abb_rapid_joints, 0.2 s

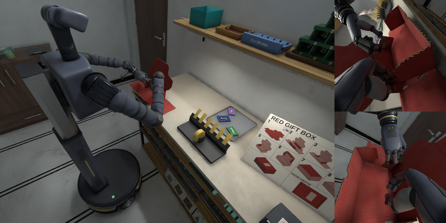R joints 38 19 -41 98 52 -73 -12, 528 -4 76, 0 9 -100, 51 86 8, 13, tips 17 42 120, 22 69 125, 6 70 122, -10 41 61, -21 40 55. L joints 54 50 -73 97 87 -30 -66, 572 135 51, 52 -11 -85, -1 99 -14, 0, tips 13 -39 123, 23 -49 125, 1 -52 124, -10 -43 56, -22 -42 51. Torso joints 711. Base. Camera -147 -823 807, 53 52 -67, 71 -70 2
T_ROB_R: MoveAbsJ [38.3,18.7,-41.1,97.5,52.0,-73.4,-11.8], vmax, fine, tool0;
T_ROB_R: g_MoveTo 13.0;
T_ROB_R: Set_thumb [16.9,41.8,119.9];
T_ROB_R: Set_index [22.3,69.2,124.8];
T_ROB_R: Set_middle [5.7,70.4,122.5];
T_ROB_R: Set_ring [-9.9,40.7,60.5];
T_ROB_R: Set_little [-20.8,40.1,55.0];
T_ROB_L: MoveAbsJ [53.7,50.1,-72.7,97.3,87.1,-30.4,-65.5], vmax, fine, tool0;
T_ROB_L: g_MoveTo 0.0;
T_ROB_L: Set_thumb [13.0,-38.9,123.0];
T_ROB_L: Set_index [22.7,-49.3,124.5];
T_ROB_L: Set_middle [1.4,-51.7,124.0];
T_ROB_L: Set_ring [-10.1,-43.3,55.7];
T_ROB_L: Set_little [-21.9,-41.7,50.5];
Set_torso [710.6];
Set_base [0.0,0.0,0.0];

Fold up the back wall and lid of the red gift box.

T_ROB_R: MoveAbsJ [33.3,21.0,-32.4,103.0,56.8,-72.7,-0.7], vmax, fine, tool0;
T_ROB_R: g_MoveTo 37.8;
T_ROB_R: Set_thumb [14.7,18.2,124.7];
T_ROB_R: Set_index [23.5,75.5,125.7];
T_ROB_R: Set_middle [6.1,75.8,125.1];
T_ROB_R: Set_ring [-9.8,40.7,63.0];
T_ROB_R: Set_little [-20.8,39.8,57.4];
T_ROB_L: MoveAbsJ [53.0,49.6,-73.0,96.0,87.8,-30.6,-66.4], vmax, fine, tool0;
T_ROB_L: Set_thumb [23.5,-70.3,106.2];
T_ROB_L: Set_index [18.8,-32.3,115.4];
T_ROB_L: Set_middle [5.3,-38.5,117.2];
T_ROB_L: Set_ring [-10.3,-43.5,55.5];
T_ROB_L: Set_little [-21.5,-41.7,50.5];
